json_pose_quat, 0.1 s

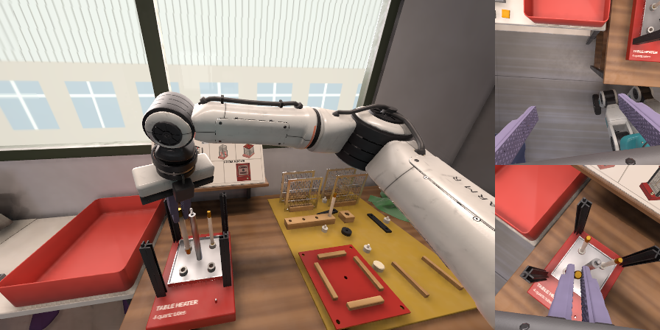R 514 9 257, 39 10 -92, 27 -96 1, 11. L 380 330 394, 0 0 -100, 0 -100 0, 128. Base. Head -21 24. Camera 157 -32 530, 86 -32 -40, -35 -94 0
{"right": {"position": [0.514, 0.009, 0.257], "rotation": [0.025, -0.969, -0.135, -0.204], "gripper": 0.011}, "left": {"position": [0.380, 0.330, 0.394], "rotation": [0.001, -1.000, 0.000, 0.000], "gripper": 0.128}, "base": [0.000, 0.000, 0.000], "head": [-0.359, 0.414]}

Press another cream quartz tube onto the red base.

{"right": {"position": [0.518, 0.029, 0.231], "rotation": [0.032, -0.967, -0.150, -0.205], "gripper": 0.000}, "left": {"position": [0.380, 0.330, 0.395], "rotation": [0.000, -1.000, 0.000, 0.000]}}
